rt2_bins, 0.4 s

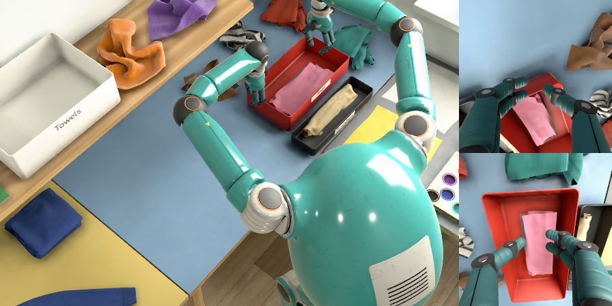R 636 -291 143, -4 0 -100, -93 -36 3, 32, tips 0 -25 145, 12 24 147, -12 24 147. L 566 3 126, 15 -2 -99, 99 -6 16, 24, tips 0 21 145, 12 -20 146, -12 -20 146. Base. Camera -539 610 1614, 52 -24 -82, -47 -88 -4

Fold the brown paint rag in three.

0 128 128 128 128 128 128 190 128 128 128 128 128 128 128 128 128 146 163 106 128 111 85 216 128 127 129 128 129 129 128 128 129 128 128 128
